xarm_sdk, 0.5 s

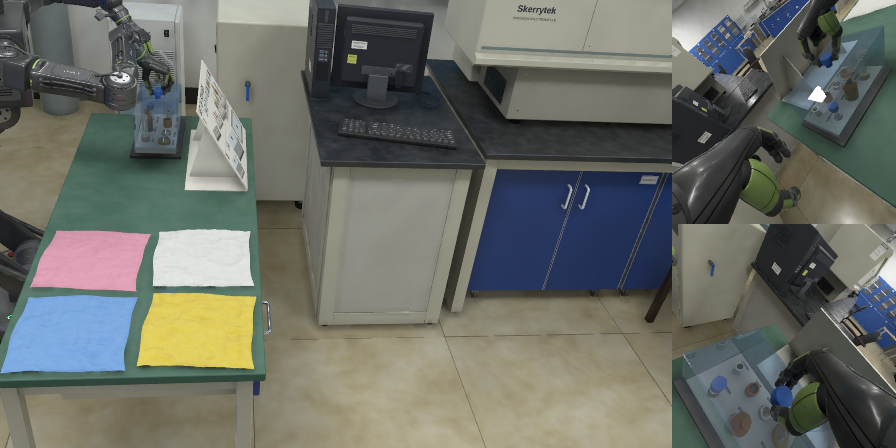R 478 -12 979, 0 0 -100, 99 15 0, 22, tips 14 27 124, 24 63 125, 6 65 126, -10 43 56, -22 42 51. L 448 258 982, 0 0 -100, -81 59 0, 42, tips 15 -18 124, 24 -75 125, 6 -76 125, -10 -40 66, -21 -40 59. Base. Camera 217 -2219 1918, 33 77 -55, 94 -34 9
right.set_servo_cartesian([478.5, -12.4, 979.3, 179.9, -0.1, 98.7])
right.set_gripper_position(196)
right.move_thumb(14.4, 26.9, 124.2)
right.move_index(23.6, 62.7, 125.1)
right.move_middle(5.7, 65.4, 125.5)
right.move_ring(-10.0, 43.2, 55.8)
right.move_little(-21.9, 41.8, 51.0)
left.set_servo_cartesian([448.4, 257.9, 982.4, -179.9, -0.2, -126.4])
left.set_gripper_position(374)
left.move_thumb(14.9, -18.1, 124.2)
left.move_index(23.9, -75.1, 125.2)
left.move_middle(5.8, -75.5, 125.1)
left.move_ring(-9.7, -40.3, 65.7)
left.move_little(-21.5, -39.5, 59.5)
base.move(0.0, 0.0, 0.0)

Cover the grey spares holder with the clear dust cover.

right.set_servo_cartesian([478.1, -11.8, 976.6, 179.8, -0.1, 98.7])
right.set_gripper_position(66)
right.move_thumb(18.1, 62.9, 109.2)
right.move_index(20.1, 44.1, 118.0)
right.move_middle(5.0, 47.3, 117.5)
right.move_ring(-10.2, 42.9, 55.7)
right.move_little(-21.5, 41.6, 51.2)
left.set_servo_cartesian([448.3, 258.0, 982.4, -179.9, -0.2, -126.4])
left.set_gripper_position(377)
left.move_thumb(14.7, -18.0, 124.0)
left.move_index(23.9, -74.7, 125.2)
left.move_ring(-9.8, -40.2, 65.5)
left.move_little(-21.4, -39.6, 58.8)
base.move(0.1, 0.0, 0.0)
